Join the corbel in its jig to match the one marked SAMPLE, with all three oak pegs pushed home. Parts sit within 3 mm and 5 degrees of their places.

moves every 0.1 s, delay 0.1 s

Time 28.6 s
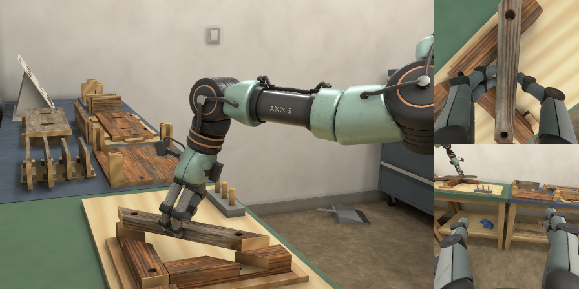C514 R621573638408516463461486591126t500425646i512574647m488574647e706518602 L488585459472595512541501591030t500524645i512477646m488477646e572524410

hold
hold
L501499500
L501501500
L500503500
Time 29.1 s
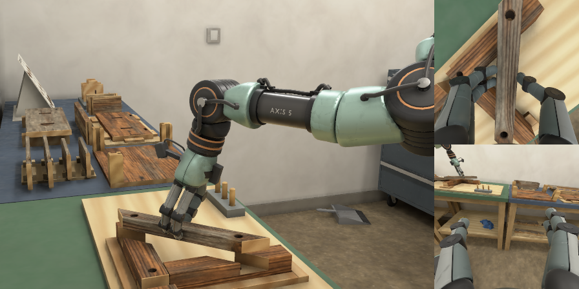C514 R621573638408516463461486591126t500425646i512574647m488574647e706518602 L488585459472595512541501591030t500524645i512477646m488477646e572525411

L500505500499500500500
L500505500
L501505500
L501504500
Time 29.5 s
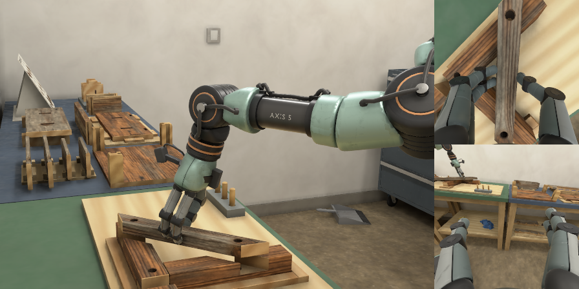C514 R621573638408516463461486591126t500425646i512574647m488574647e706519602 L488588460473596511541501591030t500524645i512477646m488477646e572526413

L501504500
L501505499
L501505499
L501505499
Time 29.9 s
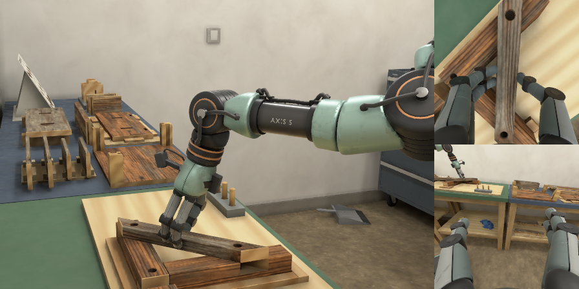C514 R621573638408516463461486591126t500425646i512574647m488574647e706519602 L488590460473596511542502591030t500524645i512477646m488477646e573527414

L501505499
L501505499
L501505499
L500505498
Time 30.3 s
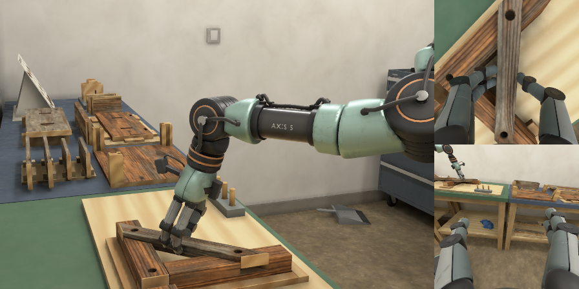C514 R621573638408516463461486591126t500425646i512574647m488574647e706519602 L488593460473596511541501591030t500524645i512477646m488477646e573528415

L500504498
L500504499
L500504499
L500504498
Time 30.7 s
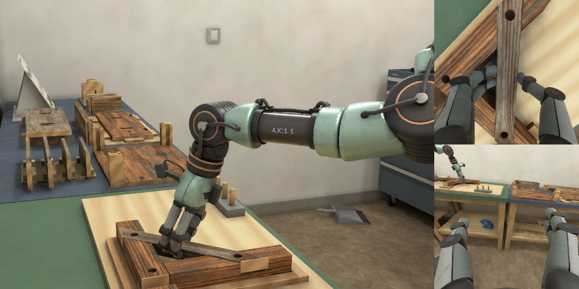C514 R621573638408516463461486591126t500425646i512574647m488574647e706518602 L488595460473596511541502591030t500524644i512477646m488477646e573529416

R500499499 L501503498
hold
R500499499 L500499499
hold
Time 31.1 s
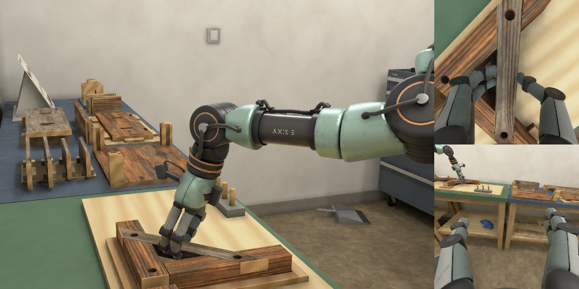C514 R621573638408516463461486591126t500425646i512574647m488574647e706519602 L488595460472595511541501591030t500524644i512477646m488477646e574529417

hold
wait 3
L501501499t500485495i500513496m500513496
Lt500499500i500501500m500501500
Lt500501500i500499500m500499500
